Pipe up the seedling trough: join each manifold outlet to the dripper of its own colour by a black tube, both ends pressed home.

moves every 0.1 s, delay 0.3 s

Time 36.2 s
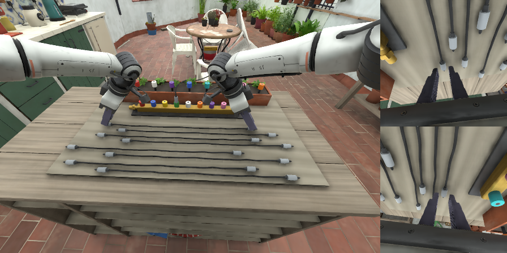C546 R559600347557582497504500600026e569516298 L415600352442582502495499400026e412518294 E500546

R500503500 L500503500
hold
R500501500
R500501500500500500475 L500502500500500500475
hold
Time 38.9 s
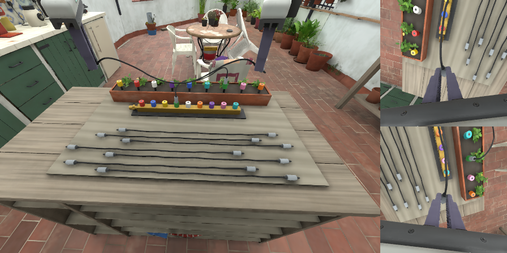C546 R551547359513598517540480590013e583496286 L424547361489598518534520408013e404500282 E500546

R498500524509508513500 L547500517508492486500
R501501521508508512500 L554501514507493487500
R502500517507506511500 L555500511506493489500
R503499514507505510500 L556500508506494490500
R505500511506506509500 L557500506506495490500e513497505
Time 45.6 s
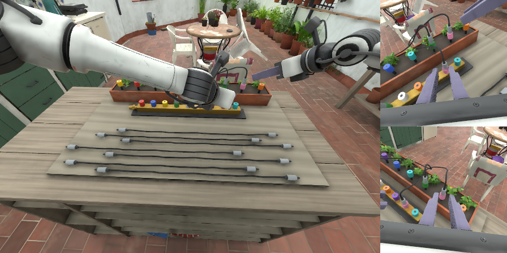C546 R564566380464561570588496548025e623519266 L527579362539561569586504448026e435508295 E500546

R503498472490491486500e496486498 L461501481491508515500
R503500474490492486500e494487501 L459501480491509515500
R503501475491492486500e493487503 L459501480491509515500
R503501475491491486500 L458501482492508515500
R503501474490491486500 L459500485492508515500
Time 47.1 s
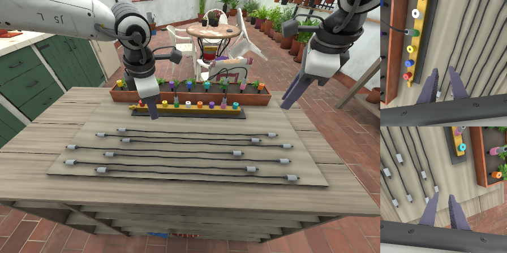C546 R573570339510598519541479589025e614503268 L465582343492597521536522409026e412499285 E500546

R504524500491492486500e475502522 L462511502493509515500
R503524500491492486500e479513523 L466510502493509514500e502513507
R503523500491492487500e480516522 L472510501492508514500e506515510
R502521500492492487500e478512520 L479510501492508514500e510516511
R501516500493492487500 L487508501493508514500e514516512
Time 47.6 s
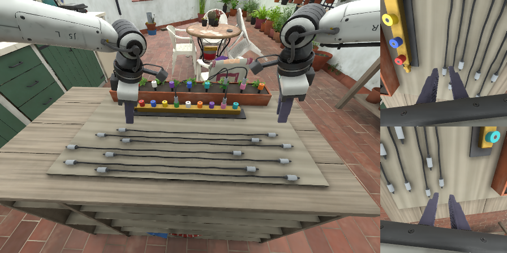C546 R575583339534594505522487597025e601503280 L443589344468594509516515402026e413502288 E500546

R500512500494493490500 L493506500494507512500
R501507500496496493500 L497503500496505508500
R501504499498498496500 L500501500498502505500
R500501500499499499500
R500500500 L500501500
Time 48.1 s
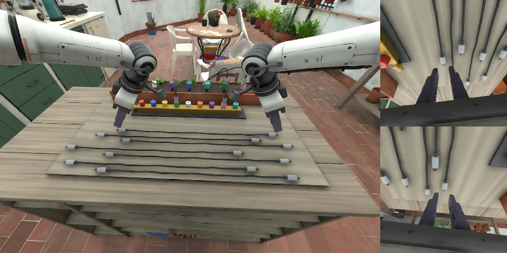C546 R576593339555584498506498600025e589510291 L433594344446584502499502400026e419511293 E500546

hold
L500500500
R500502500 L501501500
R499505500 L501505501
R499510501 L500511501500501500500
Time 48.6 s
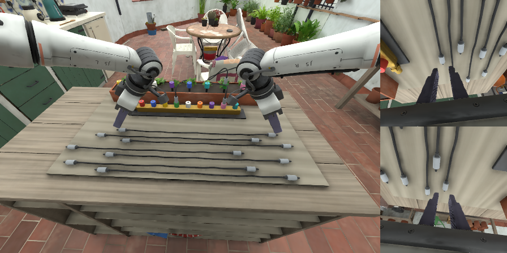C546 R576594338558582498504500600025e587510292 L432594344442582502497500400026e421511294 E500546

R499516502500499500500 L500516501
R499519501 L501518501
R500517500 L501517501
R500513500 L500513500
R500508500 L499508500
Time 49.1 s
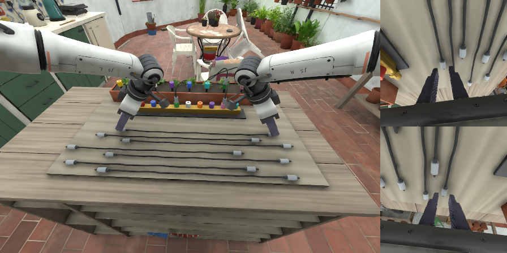C546 R576600339558582498503500600025e587513293 L433599344442582502496500400026e422514295 E500546

R500504500e503507501 L500505500
Re503504500
hold
hold
R500502500500500501475 L500501500500500499474
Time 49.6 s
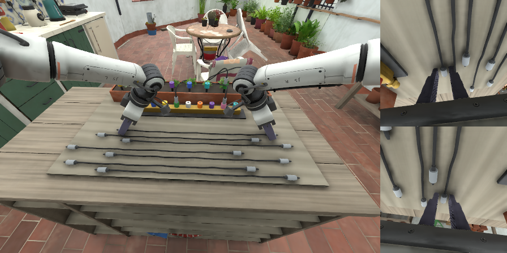C546 R576604339558582498503500600025e587517294 L432604345442582502496500400026e422517297 E500546

hold
hold
R500501500500500500500
L500501501
hold
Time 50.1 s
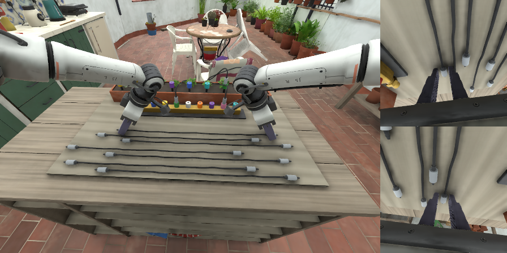C546 R576604339557582498503500600025e587517294 L433604345443582503496500400015e422517296 E500546

R500498501 L500498501
R499491501 L501491500
R497478500500500501500 L503478500
R495463499502501503500 L504463499501499498500
R495454500504504505500 L505453499503497494500
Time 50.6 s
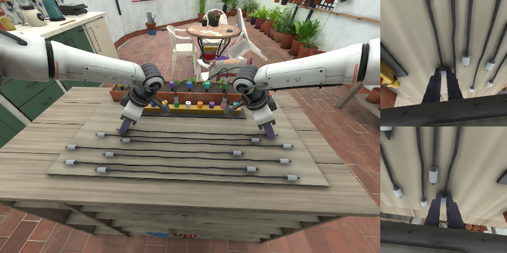C546 R576604339557582498503500600014e587517294 L433604345443582502496500400013e422517296 E500546

R494450500505506508500 L506450499505494490500
R495448501507507511500 L506449501506493488500
R496448502508508513500 L505448502507492487500e483476481
R496449505509509513500 L505449505507491486500
R496451509509509513500e510484483 L506451511507492486500
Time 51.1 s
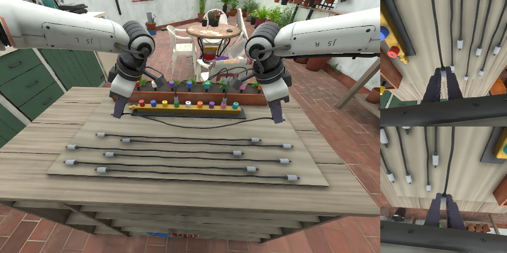C546 R573581339548588501509494599014e592507288 L435581345452588505502506400013e417506291 E500546

R494456514509509513500e505486487 L506456516507492486500
R493462519509509513500 L508463521508492486500
R493471522509508513500 L509471525508492486500
R493479524509508514500 L510479528508492486500
R493487526510509514500 L511487529508491486500
